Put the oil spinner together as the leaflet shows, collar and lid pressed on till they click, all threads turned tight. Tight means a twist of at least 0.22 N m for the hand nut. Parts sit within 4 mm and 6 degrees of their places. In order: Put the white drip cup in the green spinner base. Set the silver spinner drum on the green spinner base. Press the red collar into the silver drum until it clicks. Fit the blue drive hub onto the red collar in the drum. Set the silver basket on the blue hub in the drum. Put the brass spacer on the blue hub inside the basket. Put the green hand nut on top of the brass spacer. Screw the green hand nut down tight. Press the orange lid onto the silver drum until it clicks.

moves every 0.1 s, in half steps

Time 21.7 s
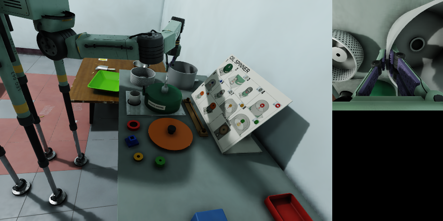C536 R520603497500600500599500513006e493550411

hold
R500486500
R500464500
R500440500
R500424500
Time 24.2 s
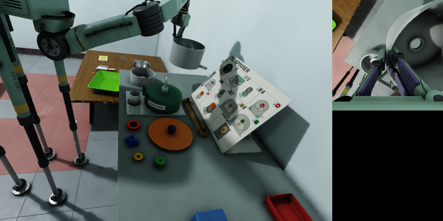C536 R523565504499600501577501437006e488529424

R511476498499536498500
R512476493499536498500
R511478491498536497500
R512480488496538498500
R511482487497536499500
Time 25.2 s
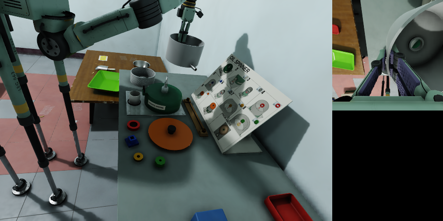C536 R530557497499600501518501402006e485523424

R511492475497536499500
R509494472497536499500
R510494469496538500500
R510494469496536500500
R510496469497534499500
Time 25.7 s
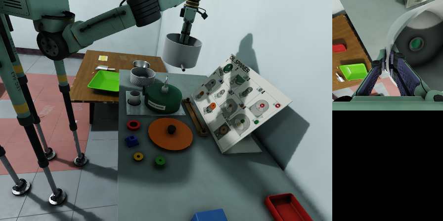C536 R533556490499600500483500401006e484521419

R509498467497536499500
R508498465497536502500
R507496464497536502500
R507496461497536502500e498508473
R507498457497538502500e501516469
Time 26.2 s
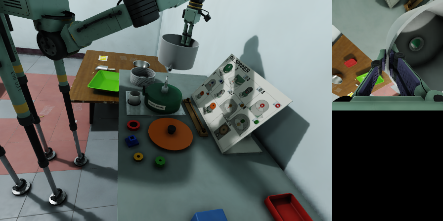C536 R535556480499600501450500413006e482520412

R507500457497536502500e496510470
R506498455496536500500
R505496453496536500500
R503498450497536502500
R502498448498536504500
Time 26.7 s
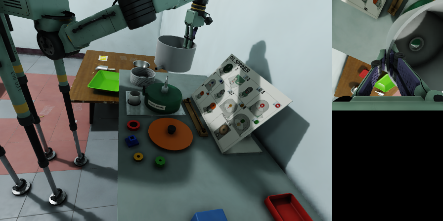C536 R536557467499600500424499435006e480520402

R502498448498536504500
R502498448497536502500e486506464
R500498444497536502500e491516461
R502498443498536504500
R501500442498538504500
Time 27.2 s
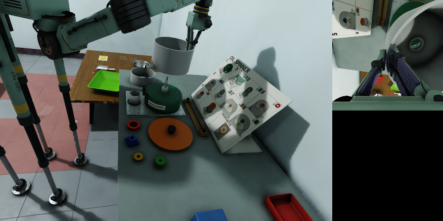C536 R537557452498600500406498465006e477521392

R499500443497538502500
R498500441498536504500
R498502441498536504500
R498506445499532503500
R498506457499526503500
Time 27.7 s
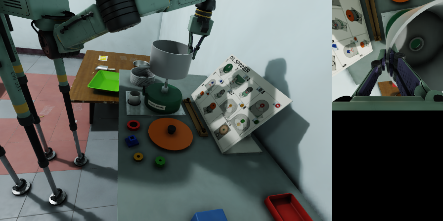C536 R537558437498600500400498497006e471520383

R499502475499516503500
R499498491
hold
hold
R500514496502500503500
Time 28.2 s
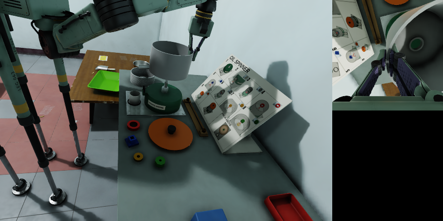C536 R537559435498600500400498502006e469519381

R499532494503500505500
R499544494
R499544498
R499544498
R500542500
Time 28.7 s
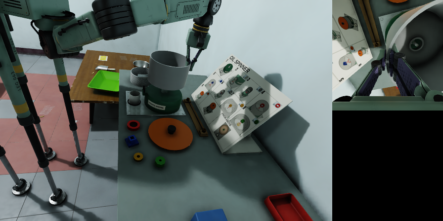C536 R537571434497600501400497502006e470524377

R500540500
R498536501
R497520499
hold
R500496500
hold
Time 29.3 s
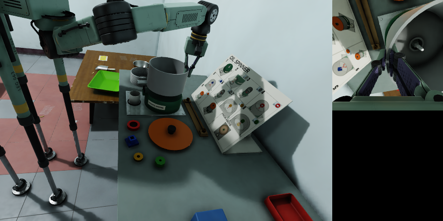C536 R537578434497600501400497502006e470527376

R500498500
R500500500
R500502500500500500500
R500508500
R499512498
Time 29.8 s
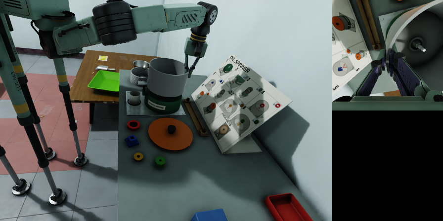C536 R537579434498600501400498502006e470528375

R500516500
R500516500e502512496
R498516501e502512496
R499516498e502512496
R499516498e503512498
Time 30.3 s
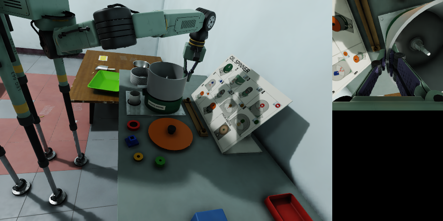C536 R537584434498600501400498502006e471530374

R498514501
R498508501
hold
R500500500
hold
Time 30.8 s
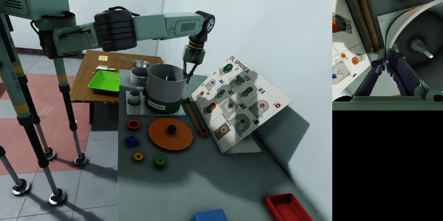C536 R537586434498600500400498502006e471531374

R500502500502500499524
hold
hold
hold
hold
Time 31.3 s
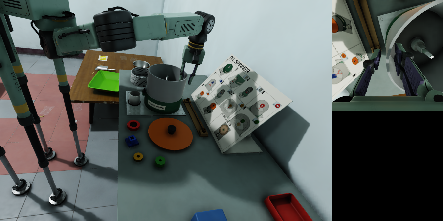C536 R537586434498600501400498502030e471532373

hold
R500496500
R500470500
R499442498500500500540
R489428490499496494540e483476494
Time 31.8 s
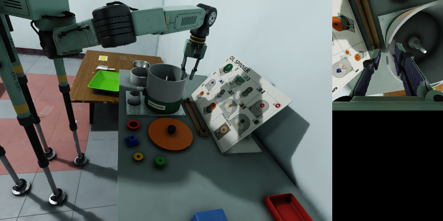C536 R537578434499600501400499502031e470529374

R480428477498492485540e471492471
R462444459499486478540e445498442
R447464445498482473535e419496425
R435480436494480474500e406498423
R430488432490478476500
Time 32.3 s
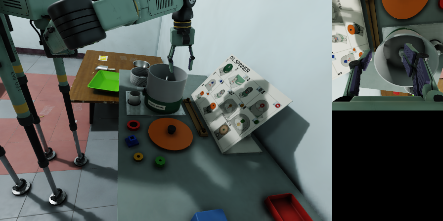C536 R524567421521598499403521487072e453527359

R425494428488478479500
R422498425487478486500
R425508428485478495500
R428520429484480500500
R430536432487480505500
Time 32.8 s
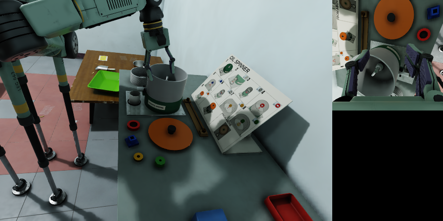C536 R504569401532595492411527464076e426533344

R434552439488478512500e421532472
R442570448490478515500e438540478
R450582455494478517500e452548482
R460592463499478522500e468552484
R467598471501478525500e483552487
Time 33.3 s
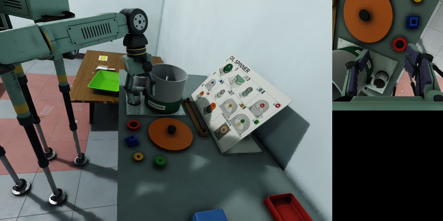C536 R490590389519598493417512445076e410545338

R474600480504478526500
R479596484508478525500
R486582488508482521500
R490562492505486516500
R495534499503492510500
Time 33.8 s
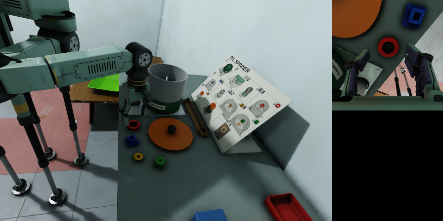C536 R486612385500600500427500432076e410557336

hold
hold
hold
hold
R501518497
R502536496499502498500
